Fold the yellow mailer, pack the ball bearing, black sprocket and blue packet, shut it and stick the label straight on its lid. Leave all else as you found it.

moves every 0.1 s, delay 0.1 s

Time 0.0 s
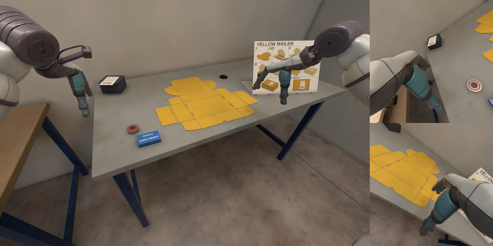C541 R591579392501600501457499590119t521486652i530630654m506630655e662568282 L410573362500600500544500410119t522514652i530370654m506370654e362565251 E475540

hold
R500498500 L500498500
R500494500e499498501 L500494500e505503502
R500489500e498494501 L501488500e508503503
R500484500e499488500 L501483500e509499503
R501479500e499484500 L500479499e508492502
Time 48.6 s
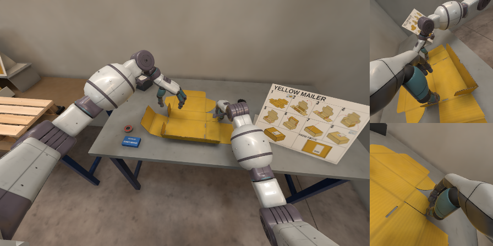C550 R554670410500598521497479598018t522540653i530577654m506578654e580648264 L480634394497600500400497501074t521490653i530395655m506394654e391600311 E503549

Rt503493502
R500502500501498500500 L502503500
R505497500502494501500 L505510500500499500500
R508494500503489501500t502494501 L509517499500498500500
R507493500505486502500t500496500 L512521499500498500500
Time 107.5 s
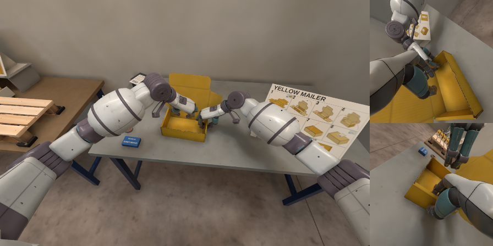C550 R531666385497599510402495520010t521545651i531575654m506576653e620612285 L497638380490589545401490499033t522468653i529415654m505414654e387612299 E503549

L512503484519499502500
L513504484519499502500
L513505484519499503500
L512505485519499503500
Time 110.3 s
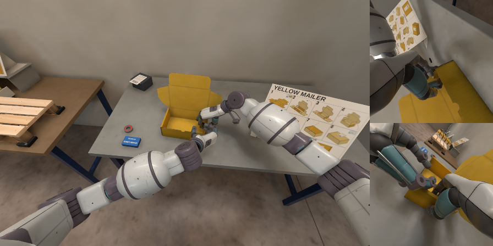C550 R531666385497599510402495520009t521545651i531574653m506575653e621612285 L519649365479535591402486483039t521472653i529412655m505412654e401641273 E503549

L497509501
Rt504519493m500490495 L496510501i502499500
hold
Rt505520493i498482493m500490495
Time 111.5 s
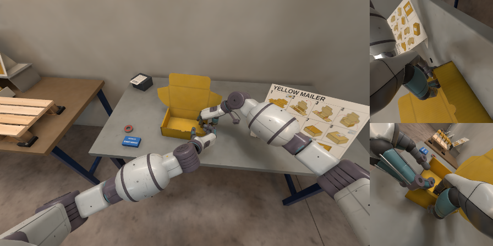C550 R532666386497599510402495520004t520547651i529570653m505572652e620613286 L518651366481534592402489484039t521472653i527414654m505412654e400642271 E503549

Li507496501
Li507496501
L497517502i507495501
L497520502
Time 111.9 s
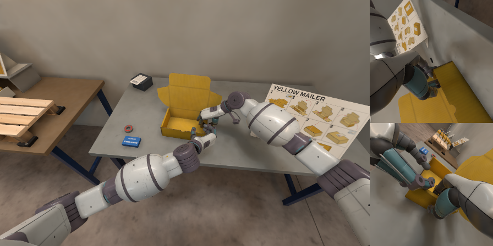C550 R532666386497599510402495520004t520547651i529570653m505572652e620613286 L518651366481534592402490484038t521472653i528414654m505412654e400642270 E503549

L497521501i507494501
Li508494501
Li508493501
hold
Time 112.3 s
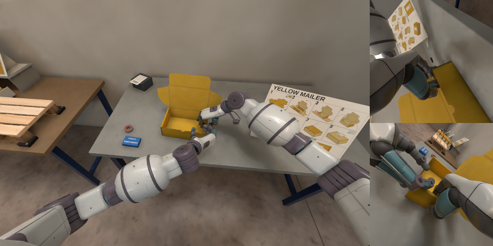C550 R532666386497599510402496520004t520547651i529571653m505572652e621613286 L518652366481533592402491483038t521472653i528414654m505412654e400643270 E503549

Li509492501
Li509492502
Li510492502
hold
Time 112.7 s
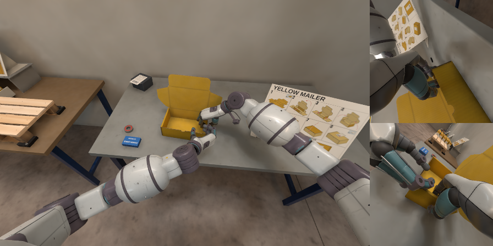C550 R532666386497599510402496520004t520547651i529571653m505572652e621613286 L518652366481533592402491483039t521472653i528414654m505412654e400643269 E503549

Li511492502
Rt504512496i500490496m501495497 L499518501
Rt501502500i500498500m500499500 Li511491502
Rt500499500i500501500m500501500
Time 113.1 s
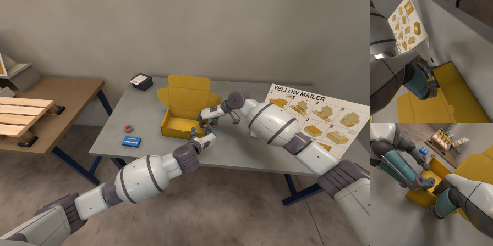C550 R532666386497599510402496520005t520547651i529571653m506572652e621613286 L518652366481533593402491483038t521472653i530414654m505412654e401643270 E503549

hold
Rt500500499i500501500m500501500 Li510490501
Ri500501500m500501500
Rt501498500i500504500m500504500
Rt502492501i500508501m500508501 Li510489501
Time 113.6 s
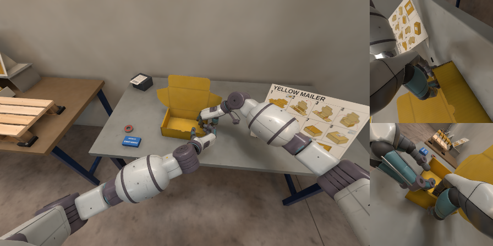C550 R531666386497599510402495520010t519543651i529573653m506574652e621613286 L518651366481533593402491483039t521472653i530413654m505412654e401643270 E503549

Rt502489502i501508501m500507502
Ri501506501m500505502 Li510489502
Rt500496501
Ri500502501m500502501
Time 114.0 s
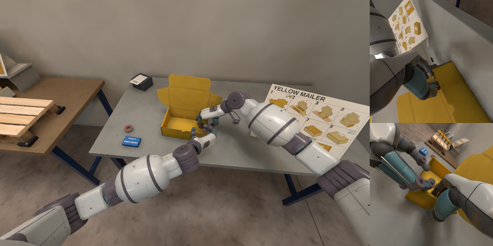C550 R531666386497599510402495520028t521533653i530581654m506581654e621613286 L518651366481533593402491483039t521472653i530412654m505412654e401643270 E503549

hold
Ri500501500
R501501502
R501499502
R501494503
R500486503 Li510489501
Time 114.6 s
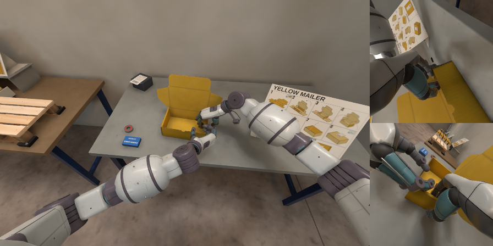C550 R531664386497599510402495520030t521532653i530583654m506583655e621612286 L518651366481533593402491483039t521472653i530412655m505412654e401643270 E503549

R501475502
R502465500
R505458498 L498514500t500503500i510486501m500497500
R509457495 L497502499t500505500i510483501m500494500
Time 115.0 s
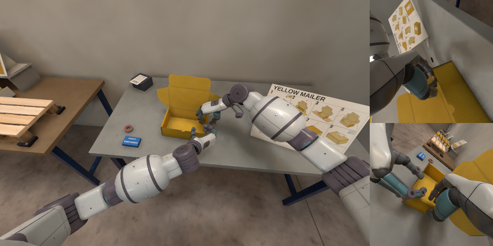C550 R532650385497599510402495520030t521533653i530583654m506583655e624608287 L518651366481533592402491483041t521473653i530410654m505412654e400642270 E503549

R513459490 L494487497495499504500i510483501e496491514
R516460485 L488473495492497500500e492488516
R516462484 L481465494488494495500i503496500e490487514
R513471485 L476468496486493491500i493508500
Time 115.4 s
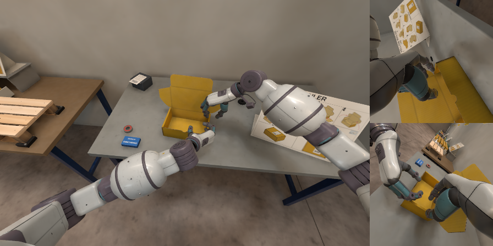C550 R537635379497599511402495520030t521533653i530583654m506583655e630602284 L514643363479540589402491481056t521477653i540394655m505406654e398640271 E503549

R508483489 L474478497485492489500i491512499
R504494495 L473484500485491489500i493510499
L474486500485491489500i497505499
L474486500485491489500
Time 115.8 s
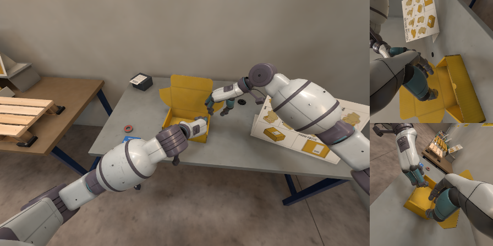C550 R540628376497599510402495520030t521533653i530583654m506583655e635599282 L504635362478560577404501471051t521477653i531406655m505406654e393636274 E503549

L476487500486492490500i499501500
L480489500489494491500
L487494500492496494500
L493499500
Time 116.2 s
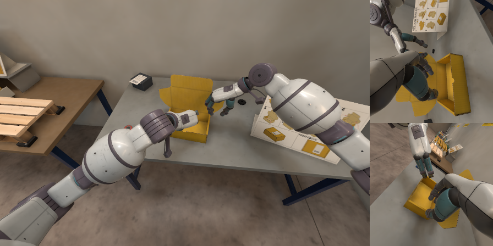C550 R540628376497599510402495520030t521533653i530583654m506583655e634599282 L495630362480575563408508462050t521477653i530407654m505406654e389634274 E503549

hold
hold
hold
hold
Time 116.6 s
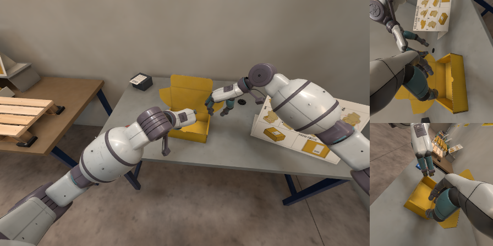C550 R540628376497599510402495520030t521533653i530583654m506583655e634599282 L494630362480577561409508460050t521477653i530407654m505406654e388633274 E503549

hold
R499501498
R500500497 L500502500
R500500498
hold
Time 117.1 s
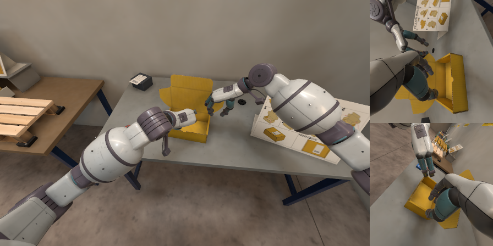C550 R540628375497599510402495520030t521533653i530583654m506583655e635599282 L494630362480577561409508460050t521477653i530407654m505406654e388633274 E503549

hold
hold
R510494495500503501500e511493492 L492503502499495498500t501503500i500497500m500498500
R522487489499507501500 L483504505498491496500t501506500i500494500m500494500
R534478482499511502500 L475504506496487494500t500509500i500491500m500491500
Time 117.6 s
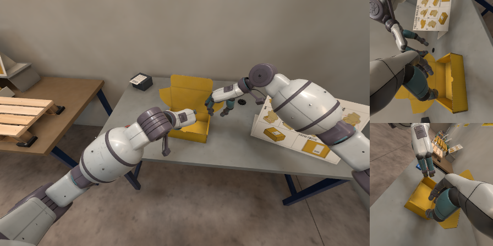C550 R540627374497599510403495522030t521533653i530583654m506583655e636598281 L493630362480577561410509458051t521478653i530406654m505406654e388633273 E503549

R540475478499513502500 L471504507496484493500i500493500
R543473477500514502500 L468505509496482492500t500505500
R543473477499514502500 L467506510496482492500
R543474478499514503500 L467506510496482492500
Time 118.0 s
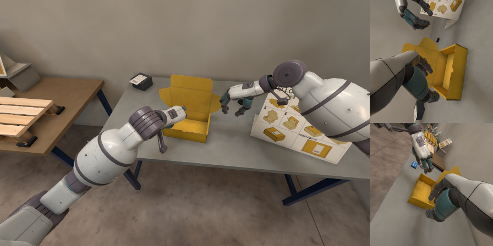C550 R556617367496599510408492538030t521533653i530583654m506583655e649590267 L481632365476582552421515440068t521486653i530398654m505397654e386636267 E503549

R543473478499514503500 L467506510496482493500
R543473478499514502500 L467506509496482493500
R543472478499514502500 L466505510496482493500
R543473478498514503500 L466506510496482493500
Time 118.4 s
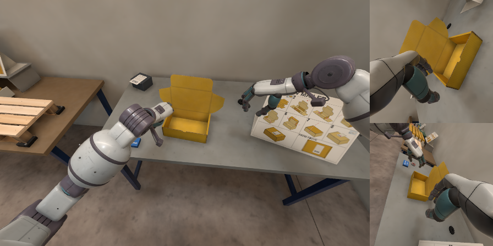C550 R573606358494599511418489556030t521533653i530583654m506583655e662578249 L468634368475588540441519422070t521487653i530397654m505397654e386638261 E503549

R543473478498514503500 L466505510496482493500
R543473478499514502500 L467506509496482493500
R541474479499514502500 L467505510496483493500
R534478482499511502500 L466505510496483493500
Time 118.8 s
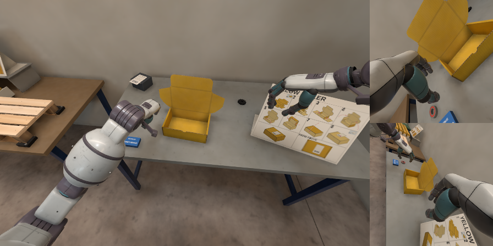C550 R591594349492599511431487571030t521533653i530583654m506583655e670557229 L454637372476593529464519409070t521487653i530397654m505397654e388641257 E503549

R525484487499508501500 L465505510496482493500e503502498
R513493494 L466507510496482493500
R505498499500502500500 L466506511496482493500
L466507511495482493500
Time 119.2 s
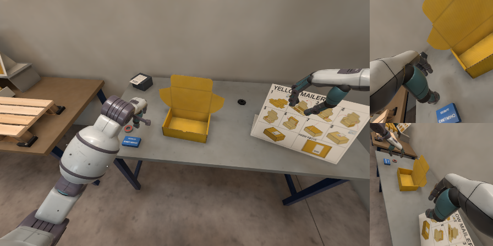C550 R602587343492599511441486579030t521533653i530583654m506583655e672538216 L440639376481596518489516402070t521487653i530397654m505397654e389642257 E503549

L466504510496482493500
L466504509496483493500
L466505509496483493500
L466505510496483492500
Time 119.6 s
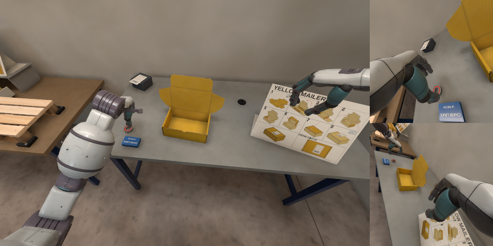C550 R602587343492599512441486580030t521533653i530583654m506583655e672538215 L426641379489599508516510402070t521487653i530397654m505397654e392643257 E503549

L467506510496483493500
L472505508497486495500
L480503506498489496500
L489501503
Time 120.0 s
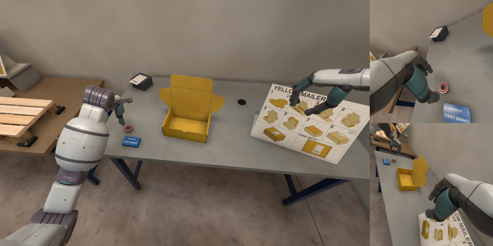C550 R602587343492599512441486580030t521533653i530583654m506583655e672538215 L413644382499600501538502408070t521487653i530397654m505397654e395644260 E503549

hold
L500500500500500501500
hold
L500500500
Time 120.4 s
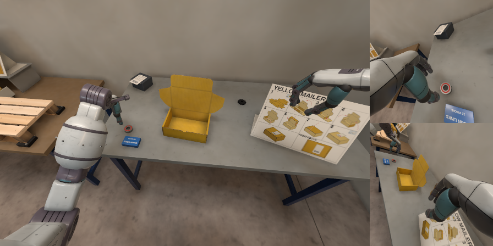C550 R602587343492599512441486580030t521533653i530583654m506583655e672538216 L411644383500600500543500410070t521487653i530397654m505397654e396644261 E503549

hold
L500499500
L500498500
hold
hold
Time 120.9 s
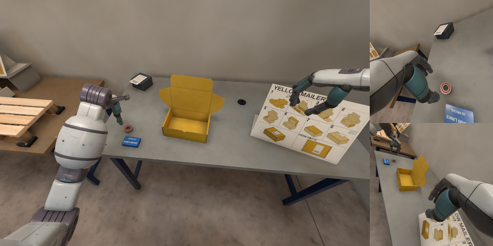C550 R602587343492599511441486580030t521533653i530583654m506583655e672538215 L411644383500600500543500410070t521487653i530397654m505397654e396643261 E503549

hold
L502513501
L504527503
R500500500 L506543503
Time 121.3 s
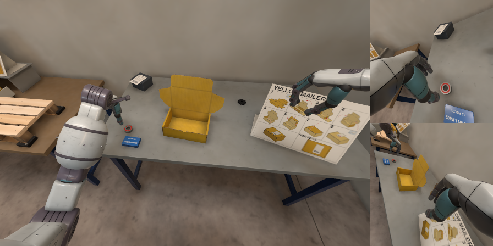C550 R602587343492599512441486580030t521533653i530583654m506583655e672538216 L411647383500600500543500410070t521487653i530397654m505397654e396644261 E503549

L505548504
L504546502e505508485
L502538501
L500526500
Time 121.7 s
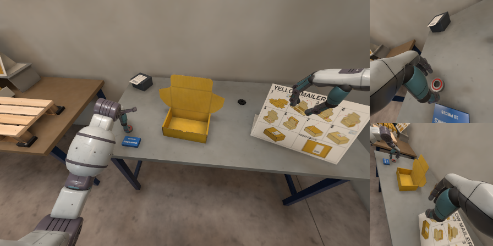C550 R602587343492599511441486580030t521533653i530583654m506583655e672538215 L413666384500600500543500410070t521487653i530397654m505397654e399647254 E503549

L500518500
L500509500
hold
hold
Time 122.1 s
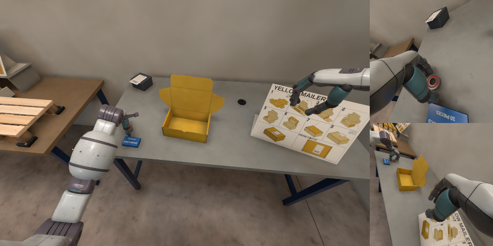C550 R602587343492599512441486580030t521533653i530583654m506583655e672538215 L413671384500600500543500410070t521487653i530397654m505397654e400648253 E503549

L500500500
Lt500497500i500502500m500502500
Lt500494500i500505500m500505500
Lt500494500i500505500
Lt500495500i500505500m500505500
Lt500496500i500505500m500505500
Lt500497500i500505500m500505500
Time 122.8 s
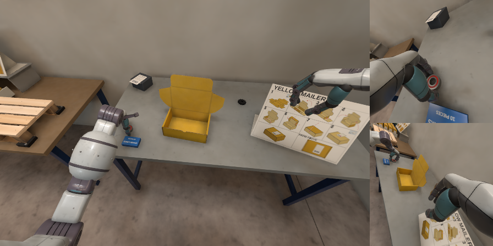C550 R602587343492599511441486580030t521533653i530583654m506583655e672538215 L413671384500600500543500410058t522481653i530403654m505402655e400648253 E503549

Lt500497500i500505500m500505500
Lt500496500i500505500m500505500
Lt500496500i501500500m500505500
Lt500496500i500499500m500505500
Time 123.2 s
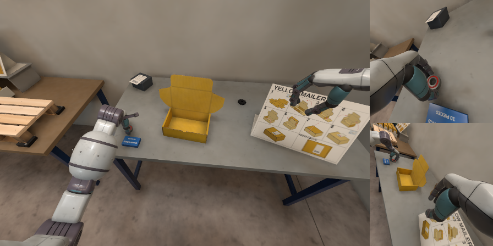C550 R602587343492599511441486580030t521533653i530583654m506583655e672538215 L413671384500600500543500410048t522478653i530408655m506409654e400648252 E503549

Lt500501500m500505500
Lm500505500
Lt500495500i500503500m500501500
Lt501485498i500508499m500503499
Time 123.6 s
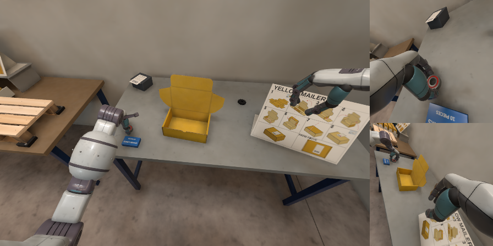C550 R602587343492599511441486580030t521533653i530583654m506583655e672538215 L413671384500600500543500410046t522477653i530407655m506414655e400648253 E503549

Lt501477495i500513497m501505497
Lt502476494i500515497m501508497
Lt502476494i500516496m501510497
Lt502477495i499516497
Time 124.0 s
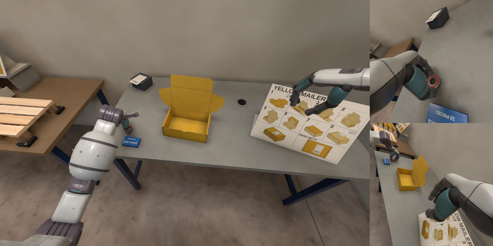C550 R602587343492599511441486580030t521533653i530583654m506583655e672538215 L413671384500600500543500410041t522473653i530409654m506414654e400648252 E503549

hold
Lm500509497
hold
hold
L500497500
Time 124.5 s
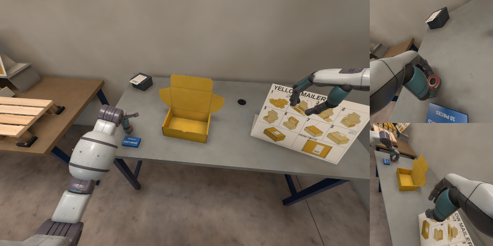C550 R602587343492599511441486580030t521533653i530583654m506583655e672538215 L413671384500600500543500410041t522474653i530409654m506415654e400648252 E503549

L500493500
L500487500
L500481500
L500469500
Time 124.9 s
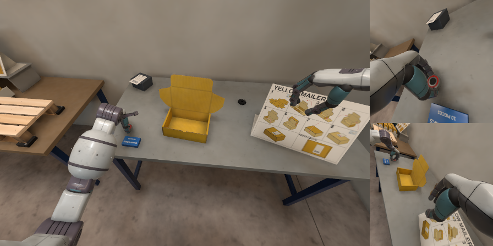C550 R602587343492599511441486580030t521533653i530583654m506583655e672538215 L413667384500600500543500410041t522474653i530409654m506415654e400648253 E503549

L501460500500501500500
L508459500500507500500
L515466500500513501500
L521477500500517501500
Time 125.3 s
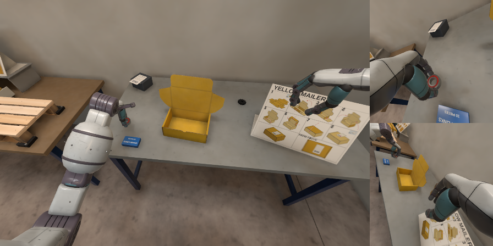C550 R602587343492599511441486580030t521533653i530583654m506583655e672538215 L415653384500600501537501407041t522474653i530409654m506415654e398646258 E503549

L524485500500519500500
L525490500500520500500
L525490500500521500500
L526491499500521500500
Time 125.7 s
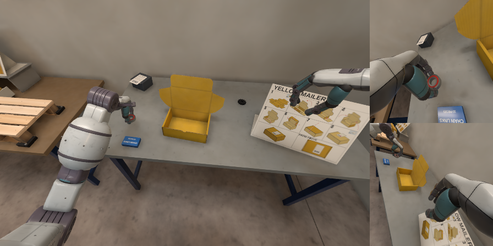C550 R602587343492599511441486580030t521533653i530583654m506583655e672538215 L424646384498600501511501401041t522474653i530409654m506415654e394643261 E503549

L526491499500521500500
L527491500500520500500
L527491500500520499500
L527491499500521499500
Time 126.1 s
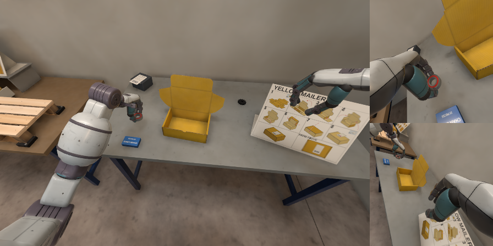C550 R602587343492599511441486580030t521533653i530583654m506583655e672538215 L435643384497600501483501402041t522474653i530409654m506415654e391640264 E503549

L526491499501521500500
L527492499501521500500
L527492500500520499500
L527493500500520499500
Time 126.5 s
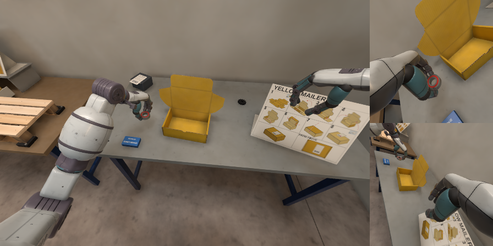C550 R602587343492599511441486580030t521533653i530583654m506583655e672538215 L446640384497600503455502411041t522474653i530409654m506415654e390636269 E503549

L527493500500520500500
L527494499500521500500
L527493500500521500500
L527495500500520500500
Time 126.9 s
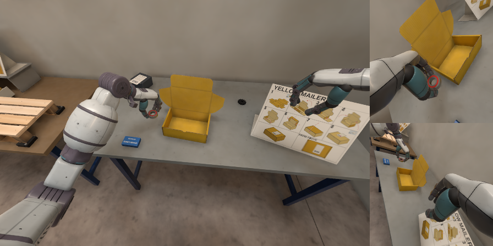C550 R602587343492599511441486580030t521533653i530583654m506583655e672538215 L458637384498600504429501430041t522474653i530409654m506415654e391632278 E503549

L528495501500520500500
L527496501499520499500
L526496502499520499500
L526498502500520500500
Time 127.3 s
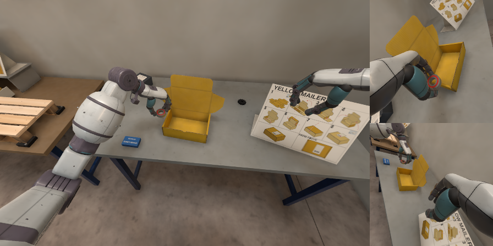C550 R602587343492599511441486580030t521533653i530583654m506583655e672538215 L468635384499600504414501450041t522474653i530409654m506415654e394630284 E503549

L526498502500521500500
L527499502500521500500
L526499503500520500500
L526501504500520500500
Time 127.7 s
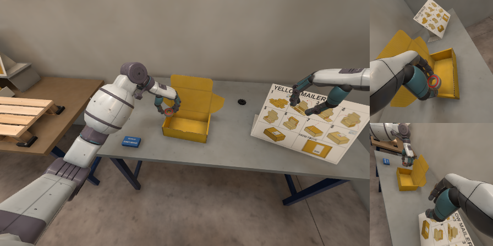C550 R602587343492599511441486580030t521533653i530583654m506583655e672538215 L479635385499600505403500477041t522474653i530409654m506415654e399626293 E503549

L525502505500520500500
L524503505500520500500
L523504505500519500500
L519503504500516500500
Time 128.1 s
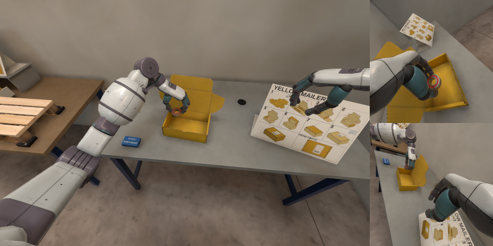C550 R602587343492599511441486580030t521533653i530583654m506583655e672538215 L489636387501600505400500505041t522474653i530409654m506415654e407622302 E503549

L514502504500512500500
L508501502
hold
hold
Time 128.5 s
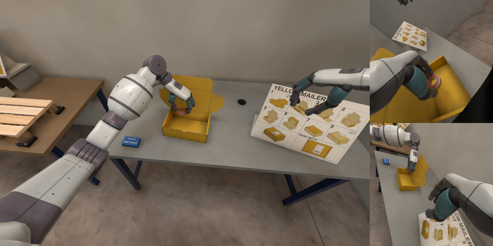C550 R602587343492599511441486580030t521533653i530583654m506583655e672538215 L494637388501600505402500519041t522474653i530409654m506415654e413619307 E503549

hold
L501511504
L503523508
L505536511500501500500
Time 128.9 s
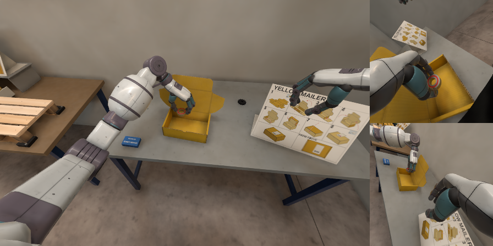C550 R602587343492599512441486580030t521533653i530583654m506583655e672538216 L494640389501600505402500519041t522474653i530409654m506415654e414619308 E503549

L505540512
L504545509
L502545506
L501537504
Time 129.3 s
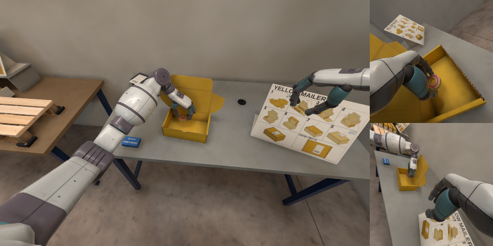C550 R602587343492599511441486580030t521533653i530583654m506583655e672538215 L496657393501600504402500520041t522474653i530409654m506415654e417622306 E503549

L501528502
L501520501
L500516500t501482496i500512497m500506498
L500508500t500494499i500504499m500502499
